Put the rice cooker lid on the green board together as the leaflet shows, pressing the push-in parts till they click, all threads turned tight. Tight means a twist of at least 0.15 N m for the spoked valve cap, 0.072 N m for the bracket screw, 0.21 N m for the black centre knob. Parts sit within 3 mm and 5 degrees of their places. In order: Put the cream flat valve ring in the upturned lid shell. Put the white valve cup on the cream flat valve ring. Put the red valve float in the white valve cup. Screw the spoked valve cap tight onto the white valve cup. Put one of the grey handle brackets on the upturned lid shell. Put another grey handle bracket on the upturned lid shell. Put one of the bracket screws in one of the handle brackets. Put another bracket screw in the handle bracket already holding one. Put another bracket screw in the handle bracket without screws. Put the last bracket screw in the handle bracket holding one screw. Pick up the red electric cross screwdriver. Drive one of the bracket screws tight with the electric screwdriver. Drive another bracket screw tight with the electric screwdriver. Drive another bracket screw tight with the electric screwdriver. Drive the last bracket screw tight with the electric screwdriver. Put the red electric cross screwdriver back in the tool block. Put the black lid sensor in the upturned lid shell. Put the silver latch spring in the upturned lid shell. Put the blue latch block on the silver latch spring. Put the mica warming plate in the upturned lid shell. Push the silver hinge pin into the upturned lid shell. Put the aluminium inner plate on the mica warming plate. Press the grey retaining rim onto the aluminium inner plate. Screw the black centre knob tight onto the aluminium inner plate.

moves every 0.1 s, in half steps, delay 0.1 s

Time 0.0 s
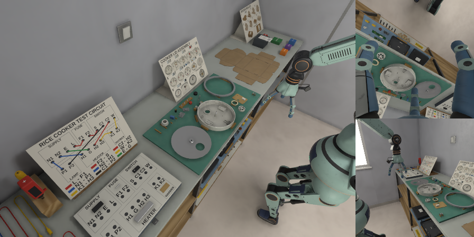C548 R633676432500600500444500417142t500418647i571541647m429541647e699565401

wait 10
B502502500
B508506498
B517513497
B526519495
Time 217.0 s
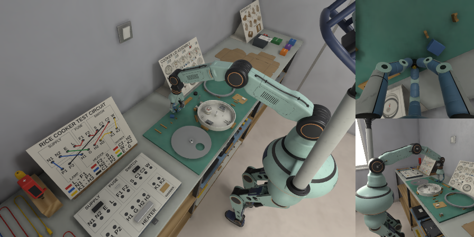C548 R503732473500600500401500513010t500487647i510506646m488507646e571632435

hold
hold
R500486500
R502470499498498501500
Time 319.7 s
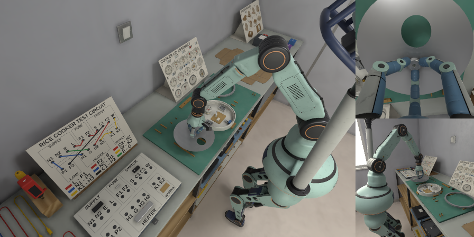C548 R531719421500600500400500499019t500482646i515509646m485509646e586590409

R535500542500576500500
R538500548500584500500
R540498551500590500500t500513494i487490492m514490492
R543498552502592499500
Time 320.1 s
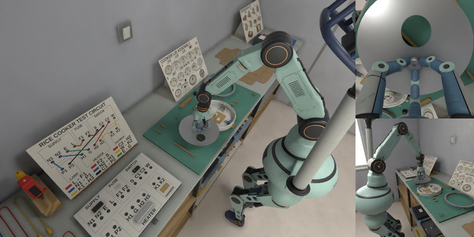C548 R538718430500600500415500553019t500482646i515509646m485509646e591588414

R542500550502590499500
R540500551500590500500
R542498550500590500500
R542498550502590499500
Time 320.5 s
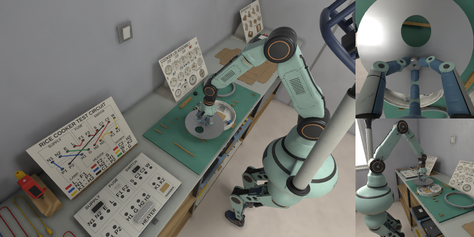C548 R548718443500600500477500597019t500482646i515509646m485509646e595587419

R542500550502592499500
R542500550502592499500
R540498551500588500500
R539498550500588500500
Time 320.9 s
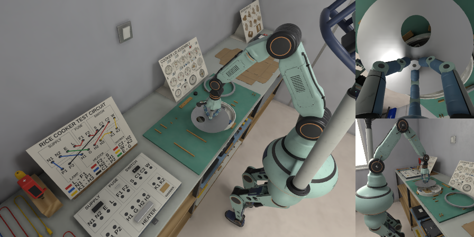C548 R558718454500600499544501590019t500482646i515509646m485509646e600586424

R537500546502582499500
R534500541502574499500
R529498535502562499500i488489492m513490492
R524498528502550499500
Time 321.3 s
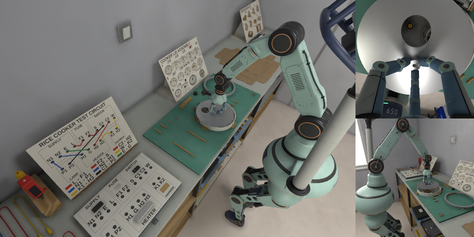C548 R565718463500600500584500554019t500482646i515509646m485509646e603586428

R518500522500540500500
R512504514500526500500
R506508508502514499500
R502506504
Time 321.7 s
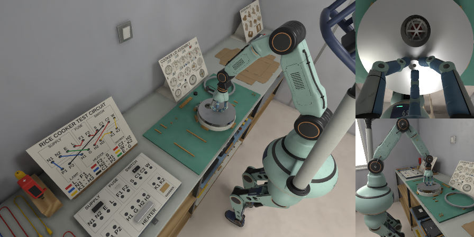C548 R567719466500600500592500539019t500482646i515508646m485509646e604586430

R500504500
R500502500500500500500
hold
hold
R500498500499498503500
